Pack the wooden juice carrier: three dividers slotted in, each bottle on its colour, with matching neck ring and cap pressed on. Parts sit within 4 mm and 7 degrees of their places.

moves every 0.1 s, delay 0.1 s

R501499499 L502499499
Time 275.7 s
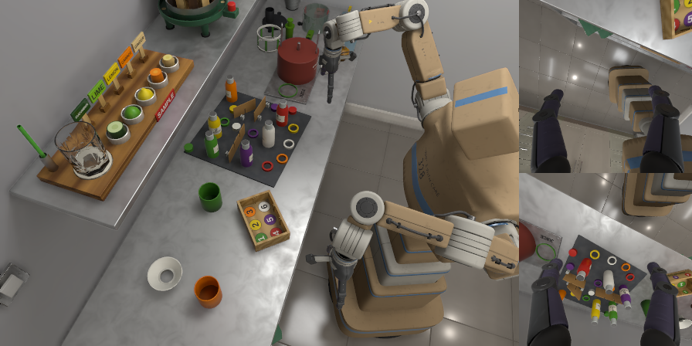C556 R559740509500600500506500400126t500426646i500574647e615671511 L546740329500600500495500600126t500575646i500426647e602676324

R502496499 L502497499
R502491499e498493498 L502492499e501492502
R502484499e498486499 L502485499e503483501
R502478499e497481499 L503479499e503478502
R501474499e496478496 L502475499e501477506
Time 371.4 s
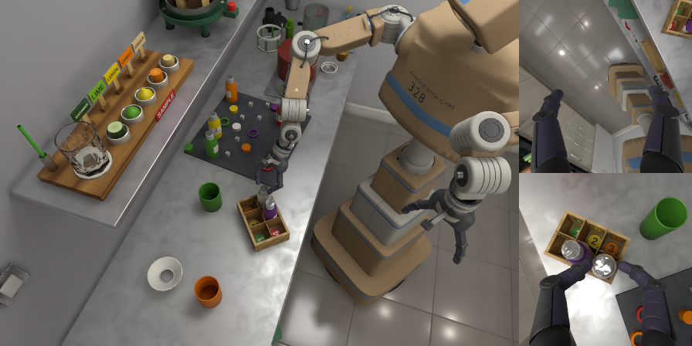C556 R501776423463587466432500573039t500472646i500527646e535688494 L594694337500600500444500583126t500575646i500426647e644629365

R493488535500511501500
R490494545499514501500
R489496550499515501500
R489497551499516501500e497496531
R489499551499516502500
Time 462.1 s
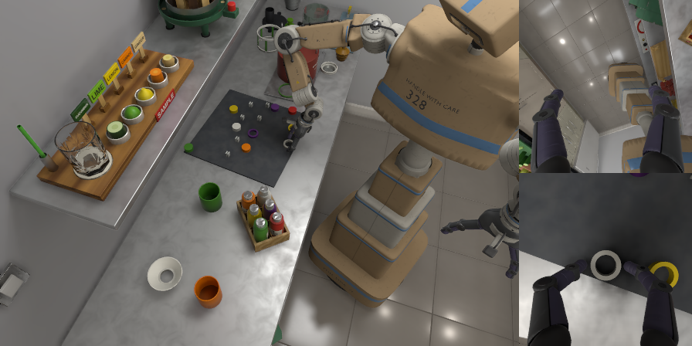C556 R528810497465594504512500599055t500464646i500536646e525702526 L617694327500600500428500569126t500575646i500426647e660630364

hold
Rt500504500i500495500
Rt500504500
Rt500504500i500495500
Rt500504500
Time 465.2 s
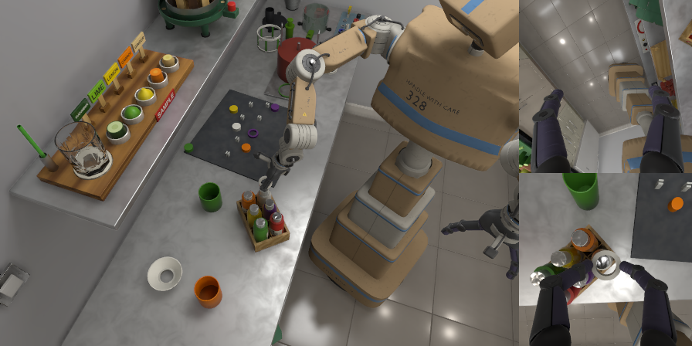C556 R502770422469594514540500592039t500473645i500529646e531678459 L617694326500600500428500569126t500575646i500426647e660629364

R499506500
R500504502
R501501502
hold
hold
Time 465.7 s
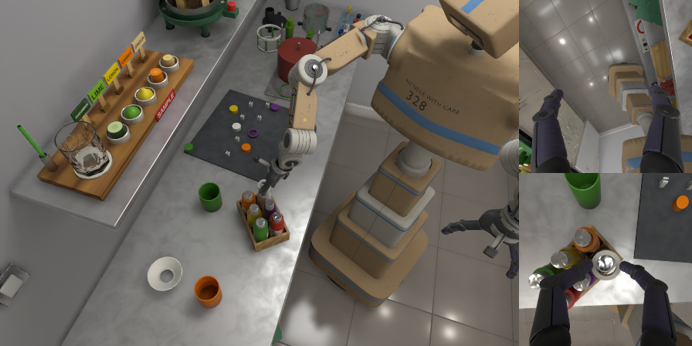C556 R501773421468594514540500592039t500473645i500529646e533681457 L617694327500600500428500569126t500575646i500426647e660629364

hold
hold
R501498503
hold
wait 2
R501501502498500501500
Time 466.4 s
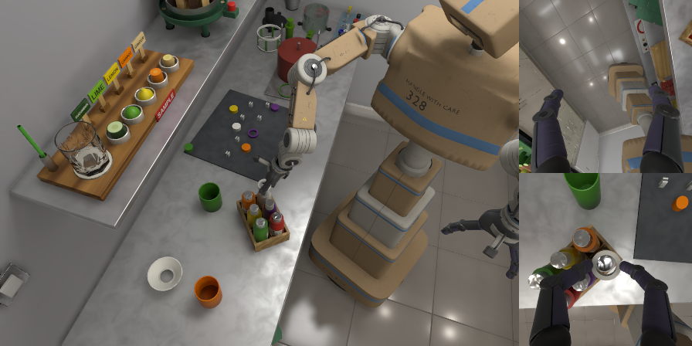C556 R501772421468594514540500592039t500473645i500529646e533681457 L617694327500600500428500569126t500575646i500426647e660629364

R501503502497501502500
R501507502
R501510501499500500500
R501514501
R501515501
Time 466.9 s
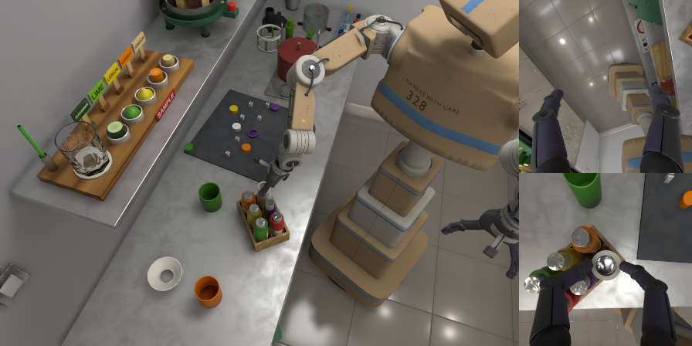C556 R501777421467594511540503592039t500473645i500529646e532683459 L617694327500600500428500569126t500575646i500426647e660629364

R501514501
R501510501
R501504502
hold
hold
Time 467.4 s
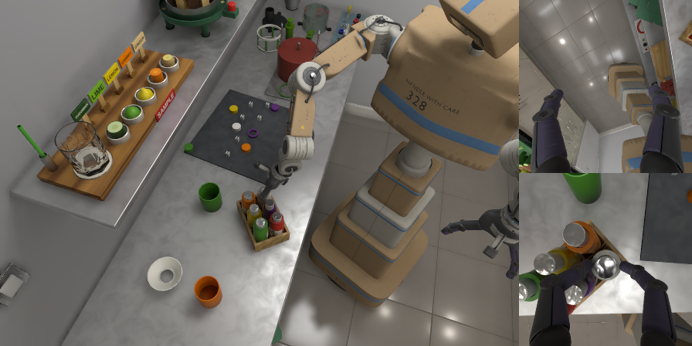C556 R501783421467594511540503592039t500473645i500529646e533687458 L617694327500600500428500569126t500575646i500426647e660629364

Rt500513496i500481495
Rt500501500i500499500
Rt500498500i500502500
Rt500496500i500504500
hold
hold
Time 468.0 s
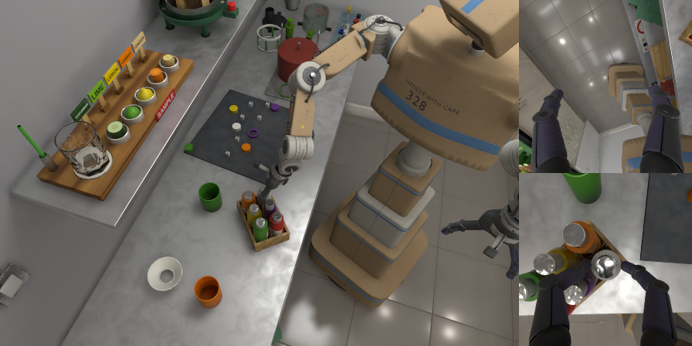C556 R501783421467594511540503592045t500470646i500531646e533687458 L617694326500600500428500569126t500575646i500426647e660629364

Rt500498500
hold
R502495501t500496500i500503500
R502489502
R501481506
R500475513
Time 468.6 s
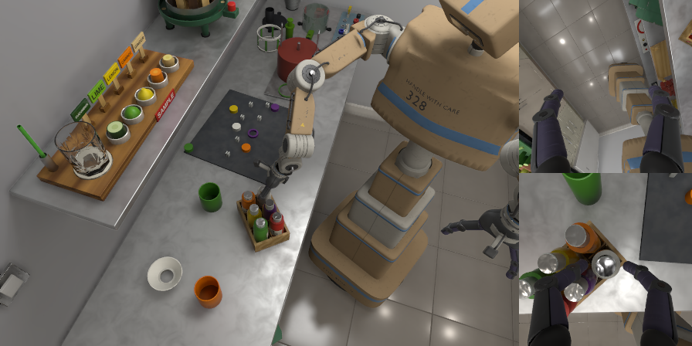C556 R501780422467594511540503592054t500465646i500535646e532686458 L617694326500600500428500569126t500575646i500426647e660629364

R498478525501499501500
R496487540
R495498548501499502500
R495507553502499502500
R495512553502498502500
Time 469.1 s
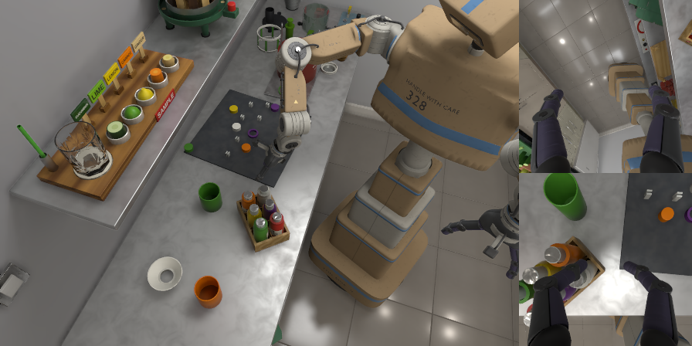C556 R499774440464593511538504592055t500464646i500536646e524679473 L617694327500600500428500569126t500575646i500426647e660629364

R495515551502498502500e489504534
R496517549502498503500
R496519549502498503500e495513535
R496519549502498503500e497520541
R496520550502498503500e500522545
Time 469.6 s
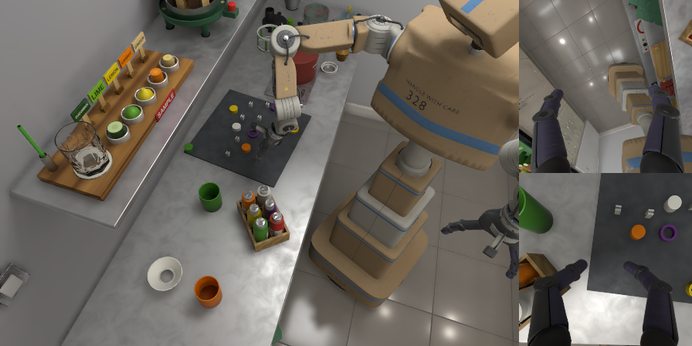C556 R495785470459590513534502594055t500464646i500536646e518685499 L617694327500600500428500569126t500575646i500426647e660630364

R496520548501498503500e503517543
R496520549502498503500e506516544
R496519547502498502500
R496519548501498502500
R496519548500498503500e513506539
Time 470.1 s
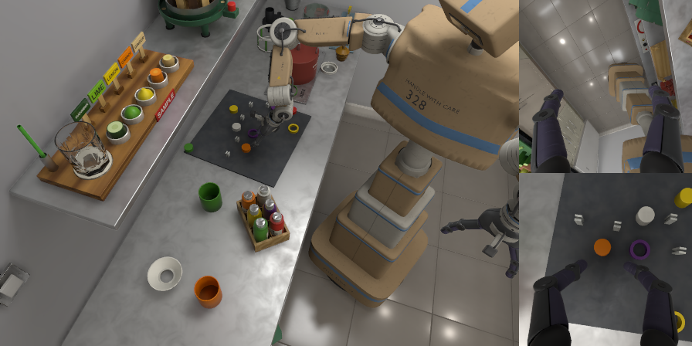C556 R492795494455588515531500595055t500464646i500536646e520691518 L617694327500600500428500569126t500575646i500426647e660630364

R496517544500498502500e514507534
R497514538e512506525
R498508523500499501500e507503514
R500504513
hold
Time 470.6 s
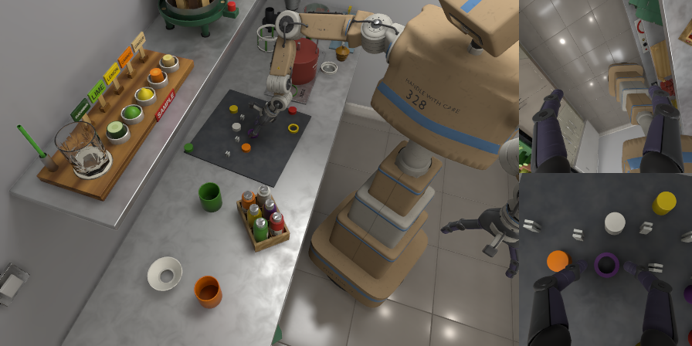C556 R490804513452587515529500596055t500464646i500536646e527694534 L617694327500600500428500569126t500575646i500426647e660630364

hold
R501498500
hold
R501502500
R502509499
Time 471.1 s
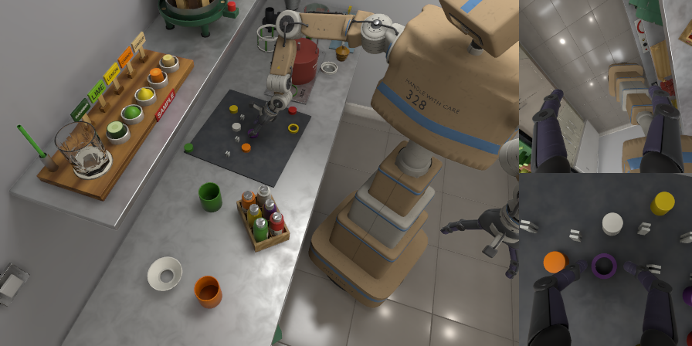C556 R490804513452587514529500596055t500464646i500536646e527694535 L617694327500600500428500569126t500575646i500426647e660630364

R502513499
R501512500
R502509501
R502504500
hold
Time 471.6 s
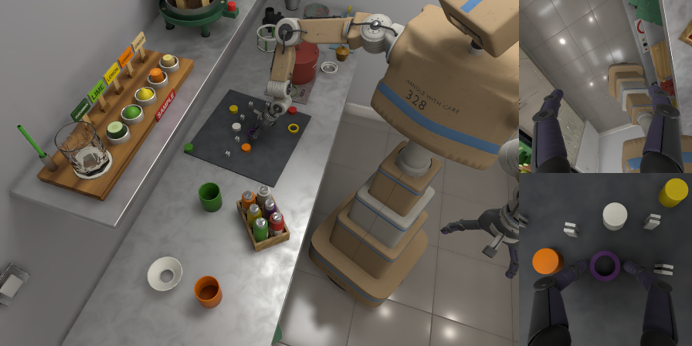C556 R490810513452587514529500596055t500464646i500536646e526698531 L617694327500600500428500569126t500575646i500426647e660630364

hold
Rt500504500i500495500
hold
Rt500504500
Rt500504500i500495500
Rt500504500
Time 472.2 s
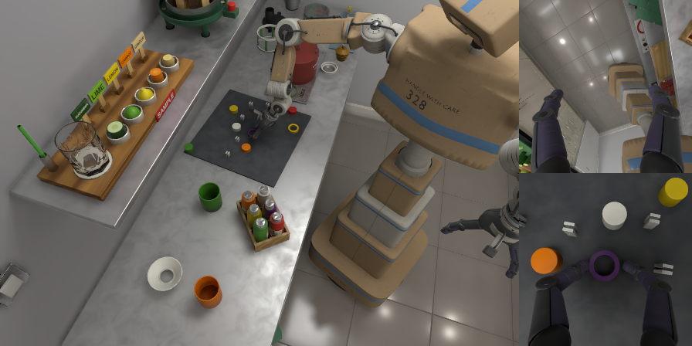C556 R490810513452587515529500596050t500468646i500534646e526698531 L617694327500600500428500569126t500575646i500426647e660630364

Rt500504500i500495500
Rt500504500i500501500
Rt500504500i500501500
Rt500504500
Rt500504500
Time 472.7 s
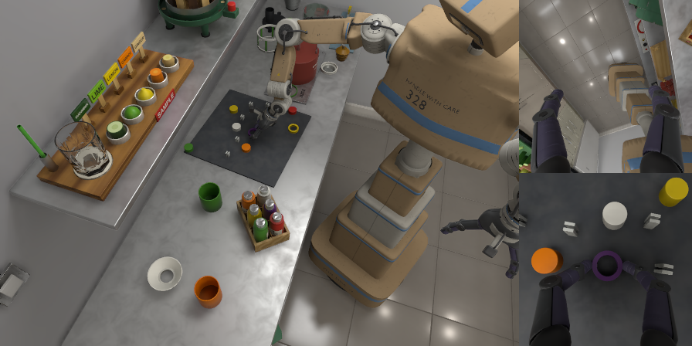C556 R490810513452587514529500596045t500472646i500534646e526698531 L617694327500600500428500569126t500575646i500426647e660630364

Rt500505500
Rt500505500
Rt500504499i500493499
Rt500513495i500478495
Rt500522491i500465489
Rt500525490i500464487
R501498501t500525490i500463487
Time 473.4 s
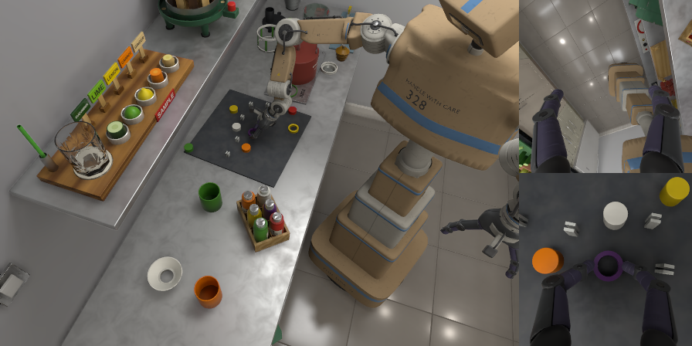C556 R490810513452587514529500596040t500476646i500532646e526698531 L617694327500600500428500569126t500575646i500426647e660630364

R501493500
R501487500
R502481498500499501500
R503478493500497501500
R504479481500492500500
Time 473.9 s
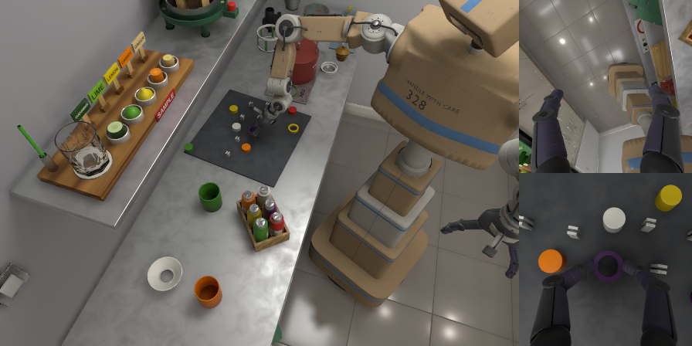C556 R490805513452586514528500596039t500476646i500532646e527694535 L617694327500600500428500569126t500575646i500426647e660630364

R506481468500487500500
R507482459500484500500
R508482455500483500500
R509482454500481500500
R508482454500481500500e493497484
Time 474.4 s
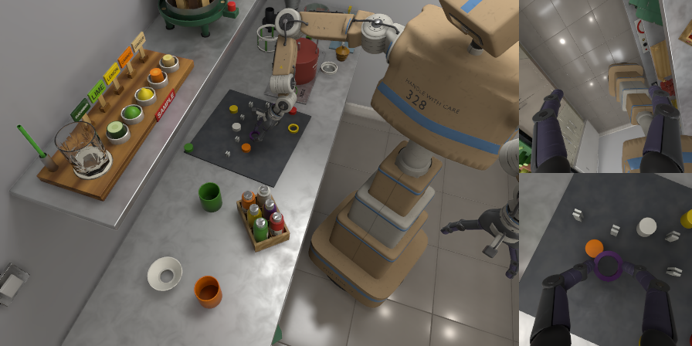C556 R493795492450587500501500600039t500476646i500532646e525692532 L617694327500600500428500569126t500575646i500426647e660630364

R508482455500482500500e491495483
R509481455500482500500e492496482
R509481454500481500500e492495481
R508481454500481500500
R508481453500481500500
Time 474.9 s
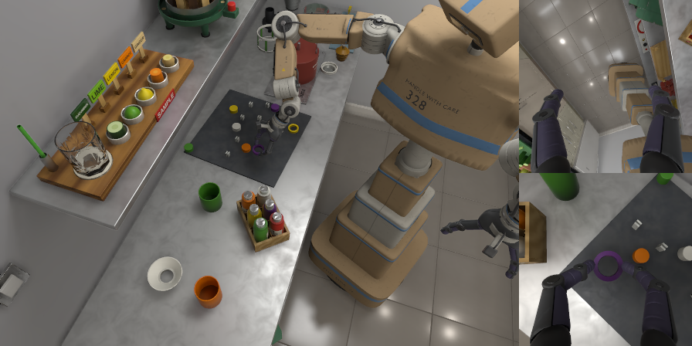C556 R497787470452587485469500595039t500476646i500532646e522690525 L617694327500600500428500569126t500575646i500426647e660630364

R508482454500481500500
R508482454499481500500
R508481454499481500500
R508482454500482500500
R508483453500481500500
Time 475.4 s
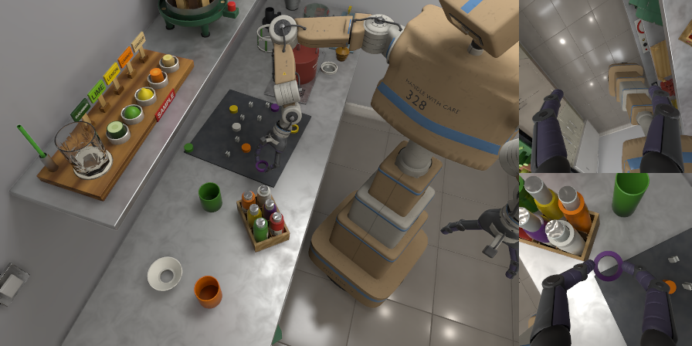C556 R501777441462586467435500576039t500476646i500532646e518687510 L617694327500600500428500569126t500575646i500426647e660630364

R508484454500481500500
R508485455499482500500
R508487456499482500500
R507490458500483500500
R506498469500487500500
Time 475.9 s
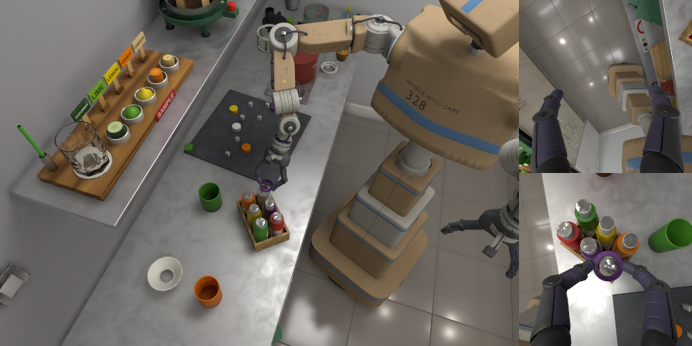C556 R505770416475587456413500549039t500476646i500532646e518684494 L617694327500600500428500569126t500575646i500426647e660629364

R504504481499492500500
R502506493499497501500
R502505499500499501500
hold
R501500501
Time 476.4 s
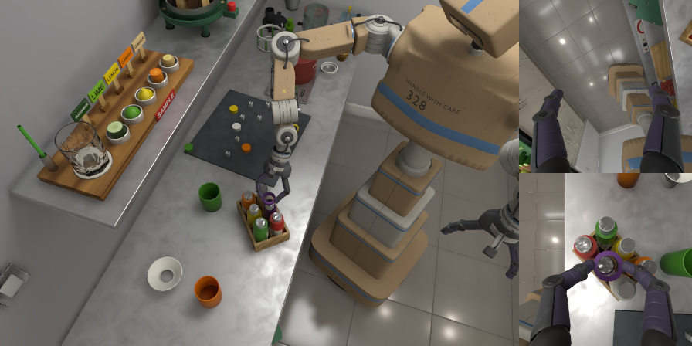C556 R506772408480586454408500540039t500476646i500532646e519686490 L617694327500600500428500569126t500575646i500426647e660629364

hold
hold
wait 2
R503501499
R504505498
R504508498e502504491
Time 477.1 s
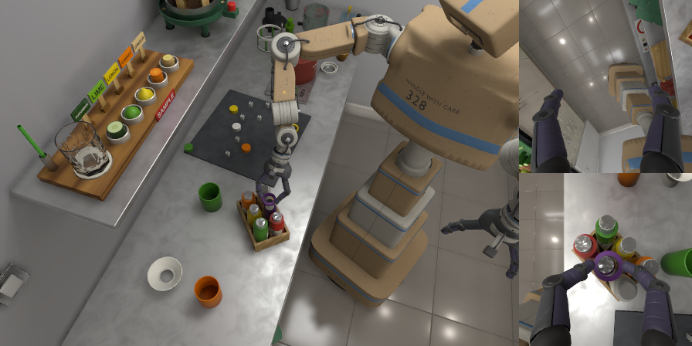C556 R506774408480587454408500540039t500476646i500532646e519687489 L617694327500600500428500569126t500575646i500426647e660629364

R503509500e502504492
R502512501
R501514501
R501513501
R502509501
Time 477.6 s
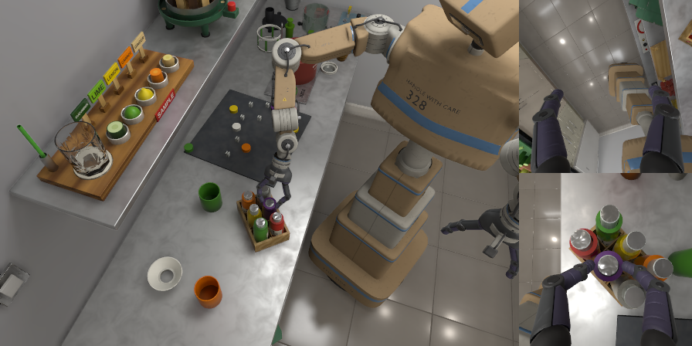C556 R507782408480587454408500540039t500476646i500532646e520691487 L617694327500600500428500569126t500575646i500426647e660629364

R502504501
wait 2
Rt500519493i500472491
Rt500507498i500490498
Rt500499500i500501500
Rt500497500i500503500
Rt500495500i500504500
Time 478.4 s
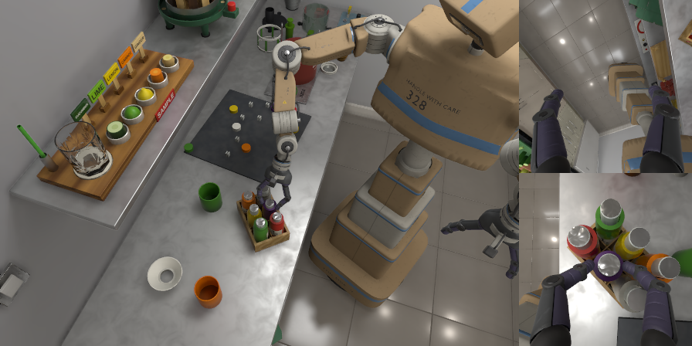C556 R507783408480586454408500540043t500474646i500534646e520692487 L617694327500600500428500569126t500575646i500426647e660629364

Rt500487500i500508500
Ri500506500
Rt500493500i500501500
Rt500496500i500500501
R501492500
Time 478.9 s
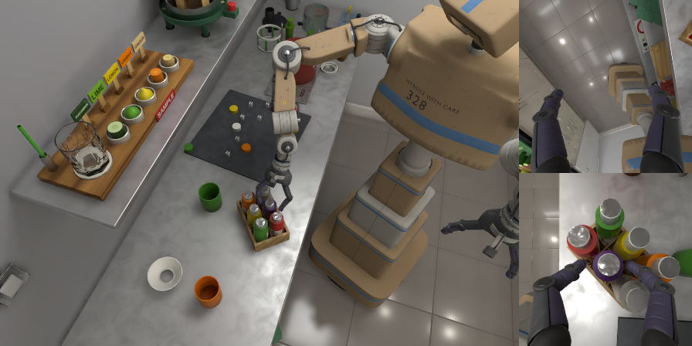C556 R507783408480586454408500540061t500462646i500540646e520692487 L617694327500600500428500569126t500575646i500426647e660629364

R502484502500501500500t500502500i500496500
R504477508500503500500t500506500i500492499
R506475517501506499500t500503500i500497500
R508483530502511499500t500508499i500488498
R511493541502516499500t500499500i500501500
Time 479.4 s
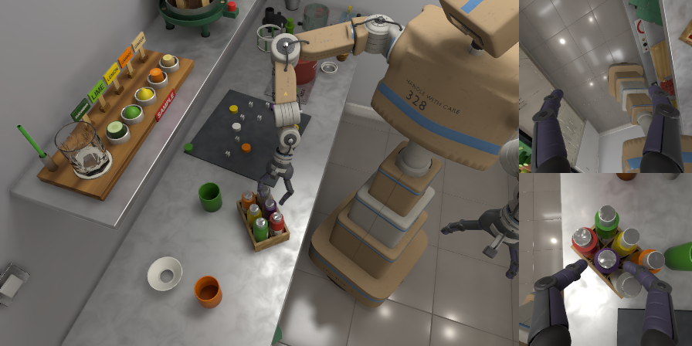C556 R508775411478587455410500544053t500465646i500535646e519687491 L617694327500600500428500569126t500575646i500426647e660629364

R513503547502518499500
R514510548502518499500i500506501
R514513549502518499500
R514514548502518498500
R514514549502519498500
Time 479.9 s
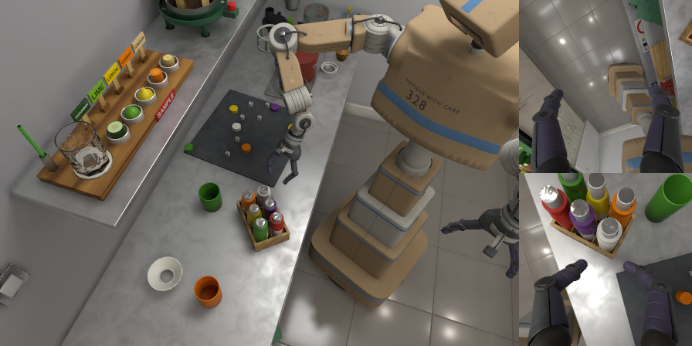C556 R514778438466589468431500572055t500464646i500536647e518689506 L617694327500600500428500569126t500575646i500426647e660629364

R513514548502518498500e502506513
R513514547502518498500e501506513
R513514548501518498500e504506515
R513514549501518498500e505506517
R513514549501519498500e505507519
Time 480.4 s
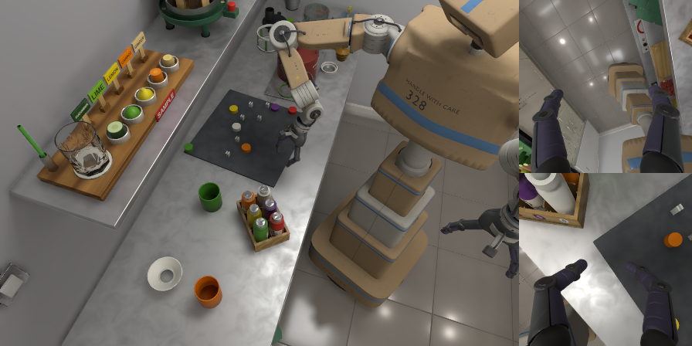C556 R520786463462590481457501590055t500464646i500536647e520691514 L617694327500600500428500569126t500575646i500426647e660630364

R514514548501519498500e506508521
R514514548501518498500
R513514548501517498500
R513514548501518498500
R513514548500518498500
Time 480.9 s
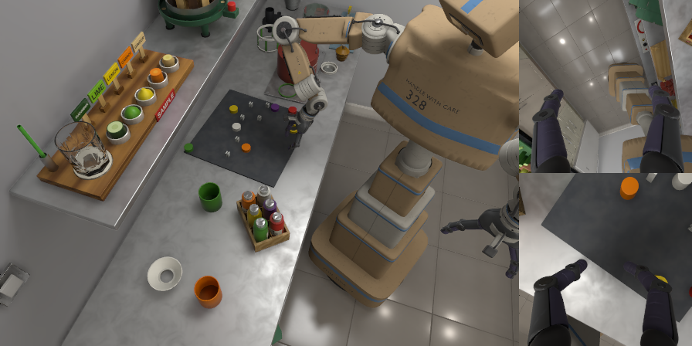C556 R527794489461592496490500599055t500464646i500536647e524695528 L617694327500600500428500569126t500575646i500426647e660630364

R512513547500518498500
R511512546500517498500
R511511541499515498500
R509508531499511499500
R506504519499507499500
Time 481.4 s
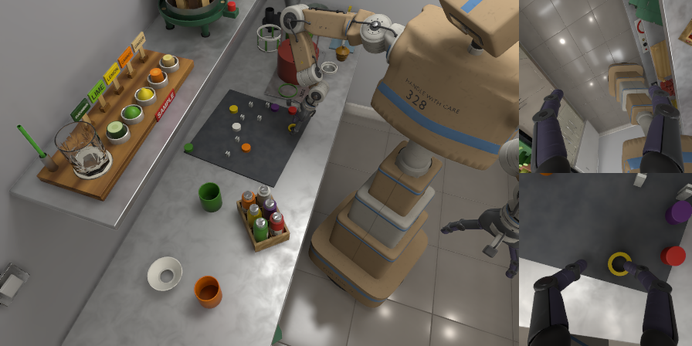C556 R534802516466594509525500597055t500464646i500536647e533692545 L617694327500600500428500569126t500575646i500426647e660630364

R504502509
R502500503500501500500
hold
hold
hold
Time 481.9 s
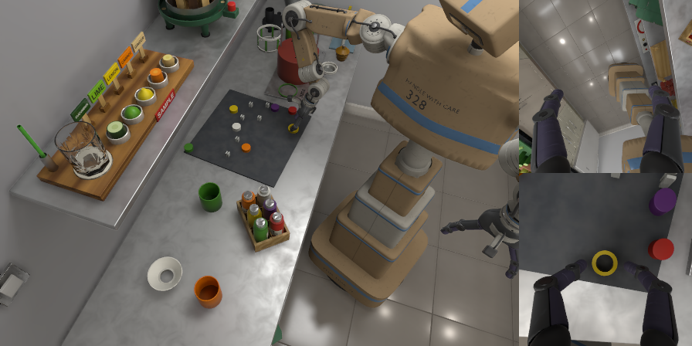C556 R535804520467594510529500596055t500464646i500536647e533692546 L617694327500600500428500569126t500575646i500426647e660630364

hold
hold
R502499499
hold
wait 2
R501505500e500506498
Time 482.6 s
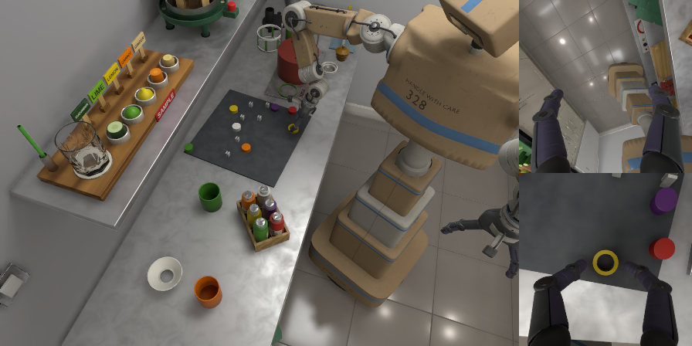C556 R535804519467594510529500596055t500464646i500536647e533692545 L617694327500600500428500569126t500575646i500426647e660630364

R502512500e500512496
R502514500e498512493
R501511500e498510493
R501506500
R502502500
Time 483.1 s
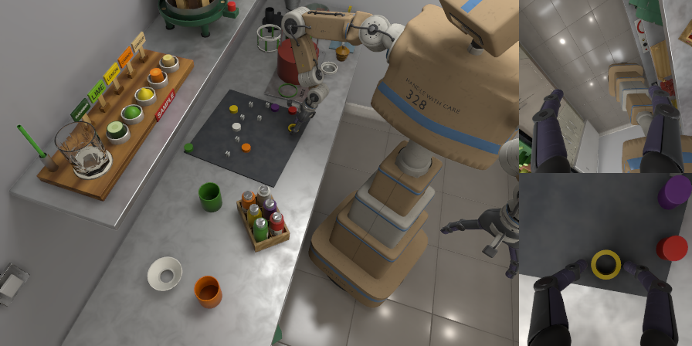C556 R535810519467594510529500596055t500464646i500536647e533697543 L617694327500600500428500569126t500575646i500426647e660630364

hold
hold
Rt500505500i500495500
hold
Rt500505500
Rt500505500i500495500
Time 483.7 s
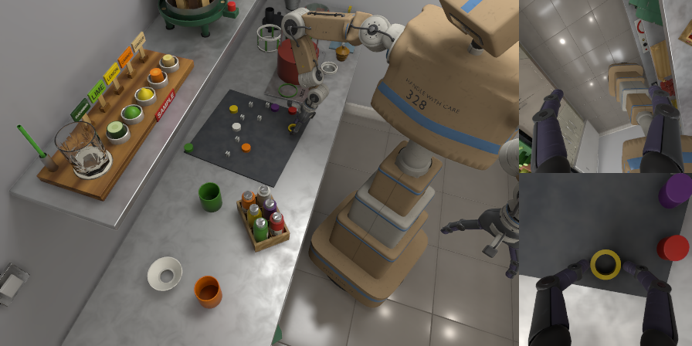C556 R535810519467594510529500596049t500468646i500534647e533698543 L617694327500600500428500569126t500575646i500426647e660630364

Rt500505500i500495500
Rt500505500i500495500
Rt500505500i500499500
Rt500501500i500498500
Rt500509497i500484496
Rt500517493i500469490
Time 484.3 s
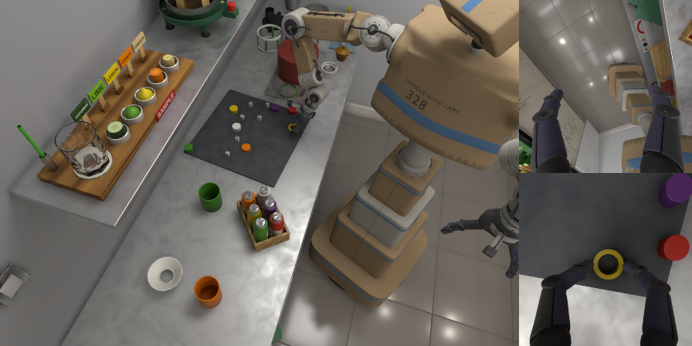C556 R535810519467594510529500596042t500475646i500533647e533698543 L617694327500600500428500569126t500575646i500426647e660630364

R501498500t500524490i500461485
R501493501i500463486
R501488500t500524491i500463486
R501483498
R499479494
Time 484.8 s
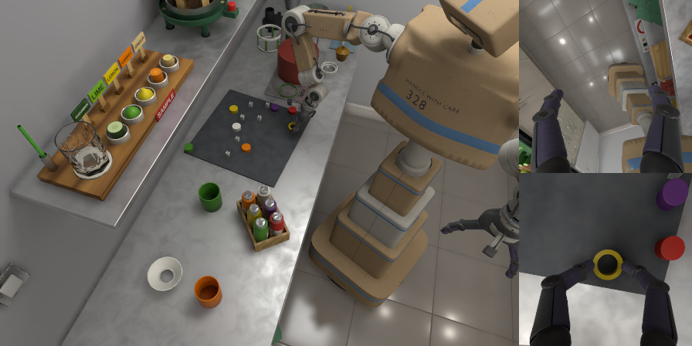C556 R535806519467594510529500596039t500476645i500531646e533695545 L617694327500600500428500569126t500575646i500426647e660630364

R495480481
R490483467500499500500
R486483459500497500500
R484481455501496500500
R482480452501495501500
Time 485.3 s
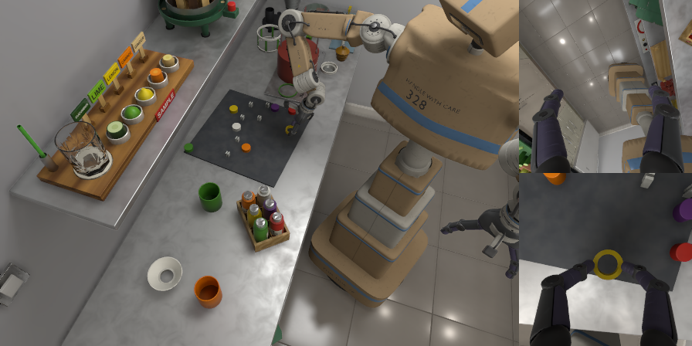C556 R529796501467594508525501597039t500476645i500531646e527697534 L617694327500600500428500569126t500575646i500426647e660630364

R482480452501493501500
R484481452501492500500e485496455
R484482452501490500500e485486454
R484482453500488501500e489479457
R484481452500487501500e492480463
